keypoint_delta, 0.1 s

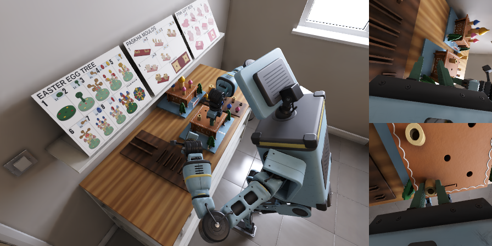R 163 883 816, 0 100 0, 51 0 86, 25. L 1 836 644, -14 66 74, 37 -66 65, 33. Base. Camera 1858, -1 74 68, 100 1 0

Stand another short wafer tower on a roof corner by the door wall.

R500503500502500504498500496 L500500500
